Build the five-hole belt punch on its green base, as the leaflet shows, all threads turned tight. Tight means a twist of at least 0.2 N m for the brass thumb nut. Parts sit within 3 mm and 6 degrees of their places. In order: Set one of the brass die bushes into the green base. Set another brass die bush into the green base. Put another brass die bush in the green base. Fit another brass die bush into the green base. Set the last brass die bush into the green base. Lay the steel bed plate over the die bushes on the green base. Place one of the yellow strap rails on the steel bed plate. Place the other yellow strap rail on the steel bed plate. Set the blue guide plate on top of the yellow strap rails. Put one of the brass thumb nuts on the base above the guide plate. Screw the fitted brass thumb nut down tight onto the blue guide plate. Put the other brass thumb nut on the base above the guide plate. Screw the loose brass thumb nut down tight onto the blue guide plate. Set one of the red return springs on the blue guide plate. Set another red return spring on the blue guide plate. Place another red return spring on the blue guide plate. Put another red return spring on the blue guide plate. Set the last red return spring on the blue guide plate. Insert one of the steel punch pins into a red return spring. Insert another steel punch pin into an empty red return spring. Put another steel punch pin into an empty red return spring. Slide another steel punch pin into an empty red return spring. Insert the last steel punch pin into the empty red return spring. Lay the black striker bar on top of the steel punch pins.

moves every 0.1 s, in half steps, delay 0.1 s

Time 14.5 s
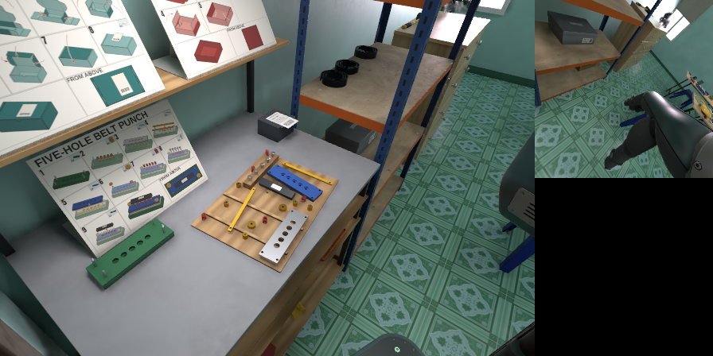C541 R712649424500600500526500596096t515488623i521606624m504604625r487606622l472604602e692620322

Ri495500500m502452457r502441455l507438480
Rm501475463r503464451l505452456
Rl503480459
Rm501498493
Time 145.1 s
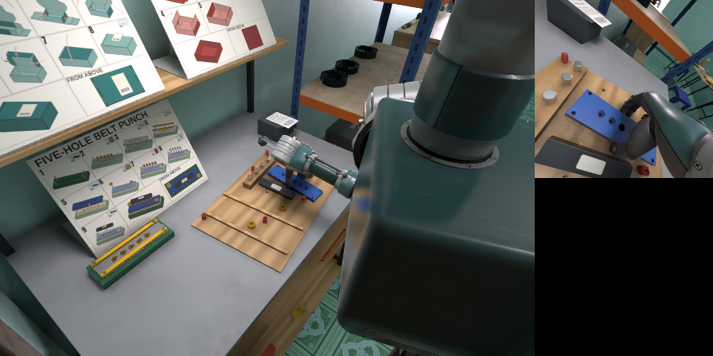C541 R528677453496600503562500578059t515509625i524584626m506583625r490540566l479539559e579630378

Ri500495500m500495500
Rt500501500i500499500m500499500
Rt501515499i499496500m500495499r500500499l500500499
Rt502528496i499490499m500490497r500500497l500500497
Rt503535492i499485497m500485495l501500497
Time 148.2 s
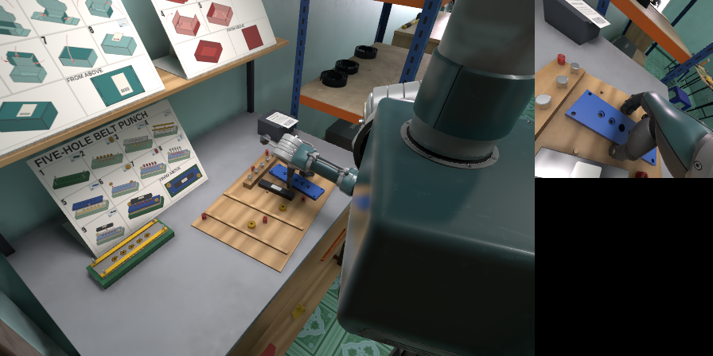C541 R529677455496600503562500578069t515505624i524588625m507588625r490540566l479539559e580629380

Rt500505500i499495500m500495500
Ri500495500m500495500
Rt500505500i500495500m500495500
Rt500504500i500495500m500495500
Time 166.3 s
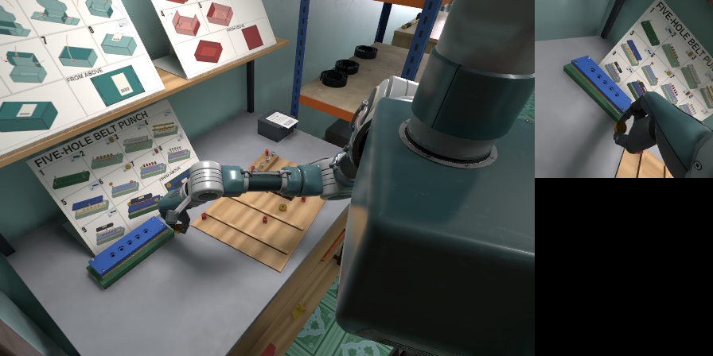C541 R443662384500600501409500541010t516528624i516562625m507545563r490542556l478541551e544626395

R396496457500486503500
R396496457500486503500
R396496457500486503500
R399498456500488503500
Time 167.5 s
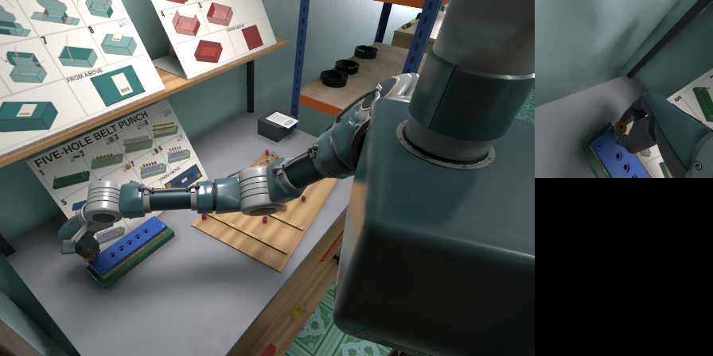C541 R394665365499600501402499521010t516528624i516562625m507545563r490542556l478541551e500619376

hold
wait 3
R504502498
R504506498
R501508498
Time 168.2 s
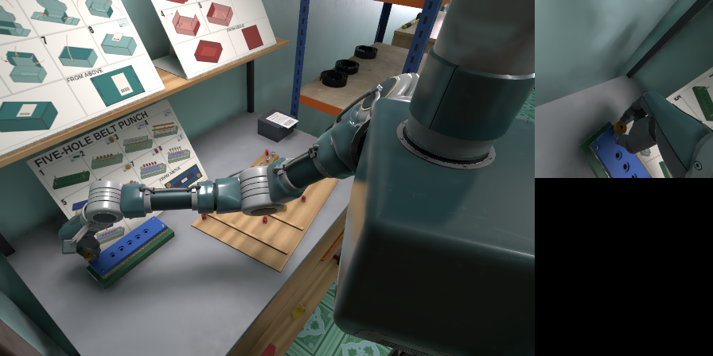C541 R395665365499600501402498522010t516528624i516562625m507545563r490542556l478541551e501619376

R501506498
R501504498
R502502497
hold
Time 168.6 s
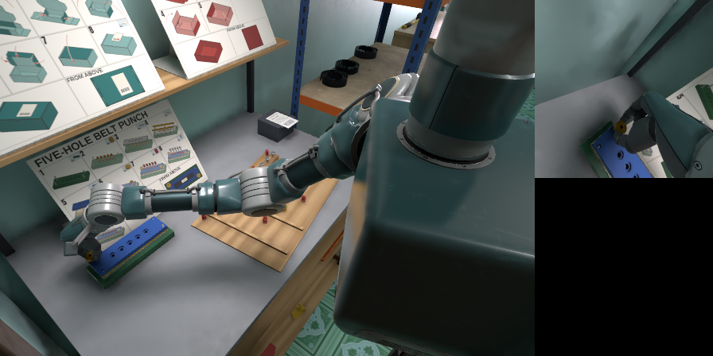C541 R395667365499600501402498522010t516528624i516562625m507545563r490542556l478541551e501619376

hold
hold
R501502498
R501504498500502500500
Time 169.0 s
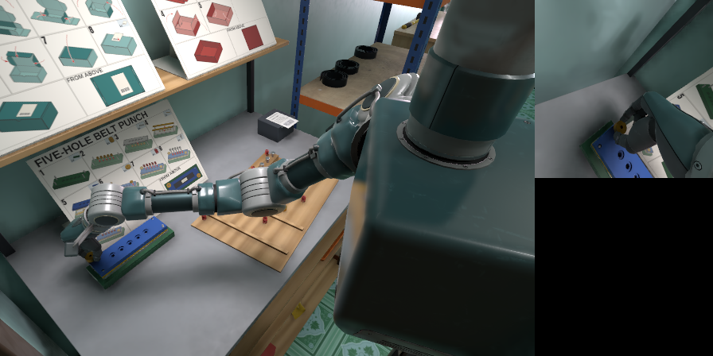C541 R395667365499600501402498522010t516528624i516562625m507545563r490542556l478541551e501619376

R501502498500516500500
R501502498500532500500e491502481
R502502497502540501500
R502500497502540501500
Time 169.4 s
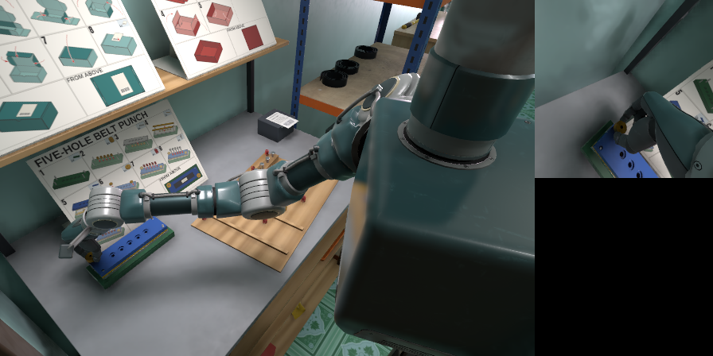C541 R395667365498600500405498533010t515528624i516562625m507545563r490542556l478541551e500620373

R501500498500540500500
R501500498500540500500
R502500497500540500500
R502500497500540500500
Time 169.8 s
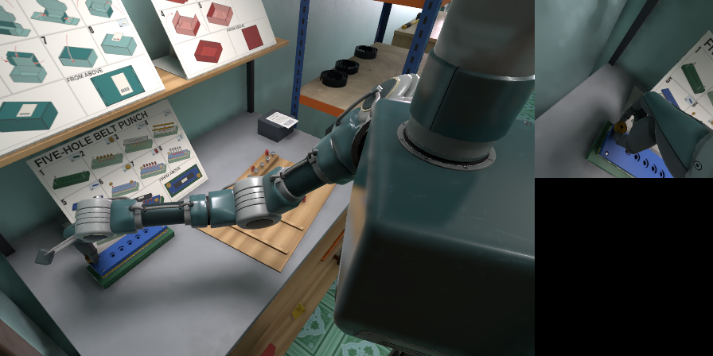C541 R395667365498600501419498558010t515528624i516562625m507545563r490542556l478541551e498620367

R502500497501540498500
R502500497503538500500t502513497i502488496r500501500e472478478
R502500497502524501500t501504499i501496499
Rt500499500i500501500r500499500
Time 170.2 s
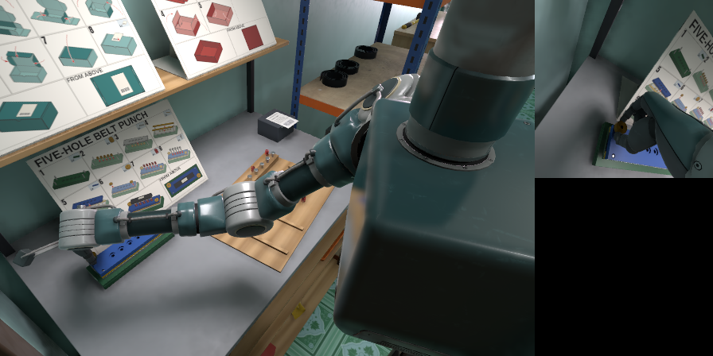C541 R395667365499600502436498577010t515528624i516562625m507545563r490542556l478541551e493617361

Rt500499500r500499500
Rt500498500i499501500
R501500498t501498500i500502500
Rt501494500i500507500m500500502r500500501l500499501
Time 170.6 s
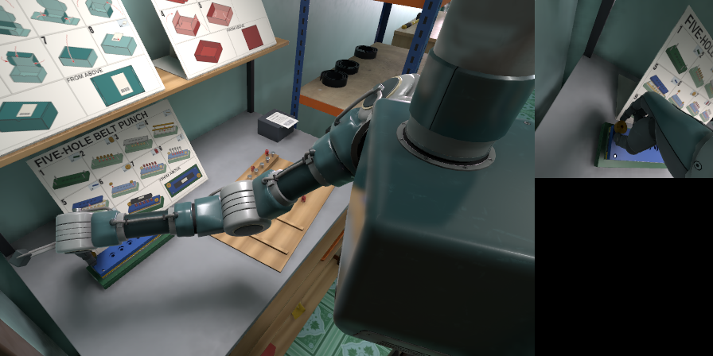C541 R395667365498600502442497581013t514526624i516564626m507545563r490542556l478541551e492617361

Rm500501504r500498503l501497503
Rt500498500m500498507r500499506l500498505
Rm499498508
Rr500500503l500500502
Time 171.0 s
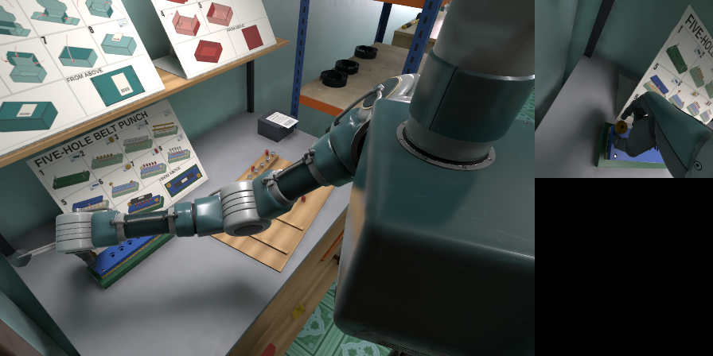C541 R395667365498600502442497581022t515521624i516571626m507545567r491540560l479539554e492617361

Rm500500504r500500502l500501503
Rr500500502
hold
Rr499500502l501500501
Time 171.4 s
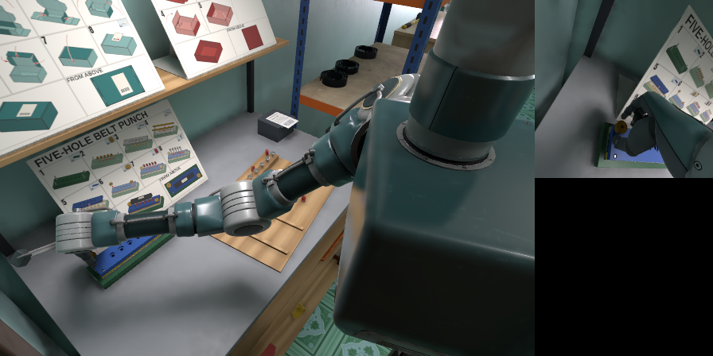C541 R395667365498600502442497581020t515522624i516572626m506543574r491540563l478540558e492617361

R505498496l501499502
R524500487498494499500r500500502l500499501
R540500477498488496500l500500501
R544500472498484496500
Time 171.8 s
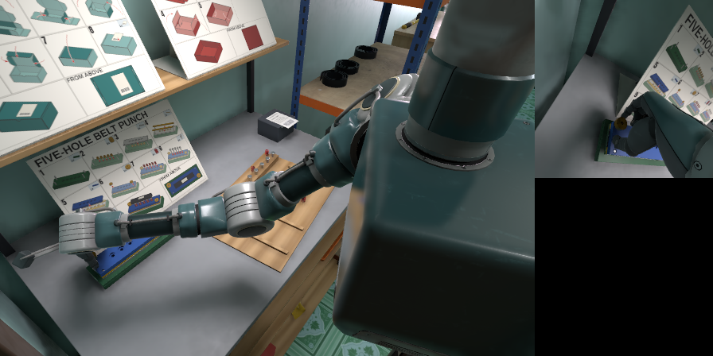C541 R397667364499600501440498580022t515522624i515574626m507543574r490540566l478539559e494618361

R536500466498482499500i500495499
R519500459498482499500i501489499
R499500456498482499500i502488498
R477498460500482500500i502490499
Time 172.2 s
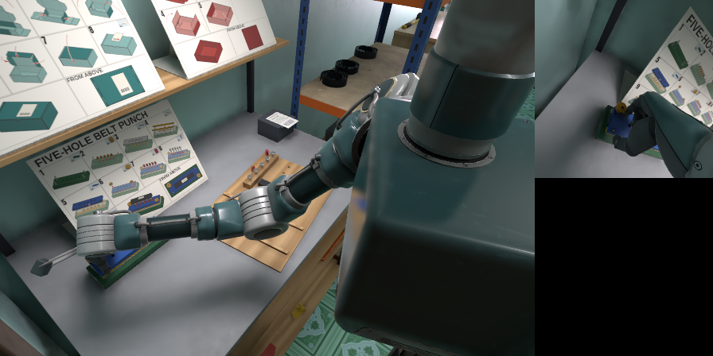C541 R404667359500600501431500573021t515522624i514573625m507543574r490540566l479539560e501624363

R466500479500482500500
R468500504500482500500i500502501
R477498523499484502500i500503501
R490496535499484502500i500503500
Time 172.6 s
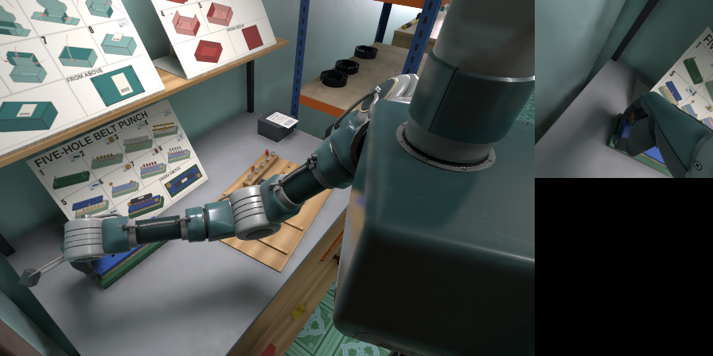C541 R398668355501600501423500564019t515522624i515568625m507543574r490540566l479539560e497621362

R505498538500484500500
R523500530500484500500e523506543
R537500528503484500500i498501500
R547502513501484498500
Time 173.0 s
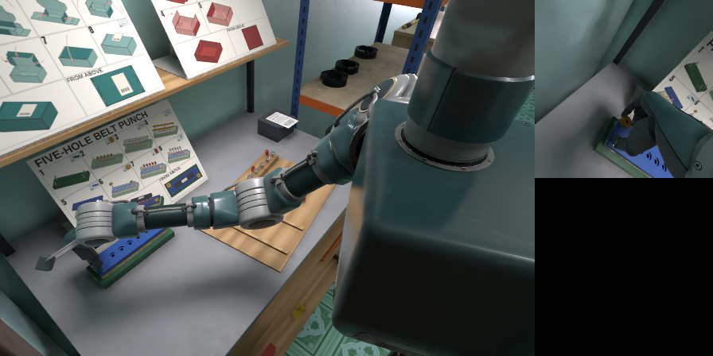C541 R397667361500600500416500554022t515522624i517575626m507543574r490540566l479539560e499621369

R546502491498484499500i498490499
R531500470500484500500i501488499
R512500458500484500500i502488499
R491500457500482500500i501491499
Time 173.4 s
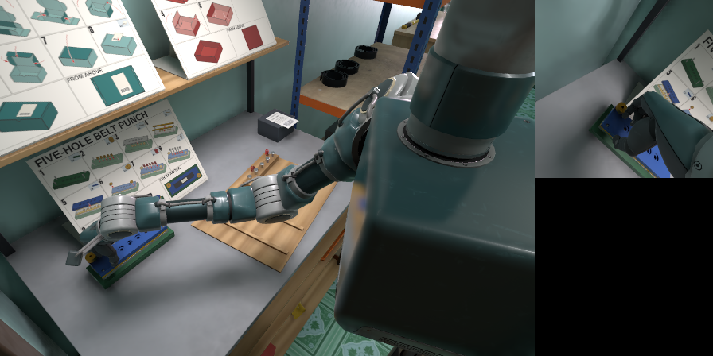C541 R406667362500600501410500543020t515522624i514571625m507543574r490540566l479539560e507624375

R477502470500482500500i501497500
R470500494500484500500i500502500
R469498510500484500500i500504501
R478498524500484500500i500504501
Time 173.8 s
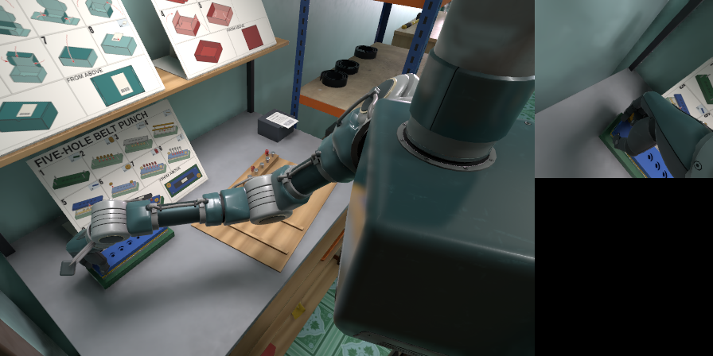C541 R400668358500600501405500531019t515522624i515568625m507543574r490540566l479539560e504623373

R490498535500484500500
R508498537500484500500
R524498539500484500500
R538500526500486500500i498497499
